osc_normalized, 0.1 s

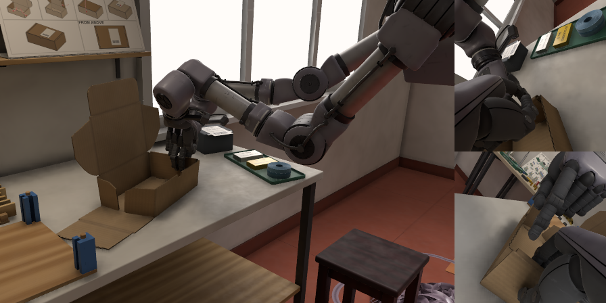R 621 24 50, 9 21 -97, 2 98 21, 6, tips 15 36 124, 21 56 124, 5 57 124, -12 43 58, -27 39 53. L 578 100 108, 14 1 -99, -18 98 -2, 0, tips 33 -78 94, 26 -110 121, 5 -40 64, -11 -37 58, -27 -36 54. Base. Camera 78 1048 472, 35 -88 -31, -93 -38 3

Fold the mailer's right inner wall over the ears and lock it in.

[-0.003, -0.002, -0.024, 0.000, 0.000, 0.000, 1.00, 0.000, 0.000, 0.000, 0.000, 0.000, 0.000, 0.000, 0.000, 0.000, -0.001, 0.002, -0.009, -0.001, 0.002, -0.006, 0.000, 0.000, 0.000, 0.000, 0.000, 0.000, 1.00, 0.000, 0.000, 0.000, 0.000, 0.000, 0.000, 0.000, 0.000, 0.000, 0.000, 0.000, 0.000, 0.000, 0.000, 0.000, 0.000, 0.000, 0.000]
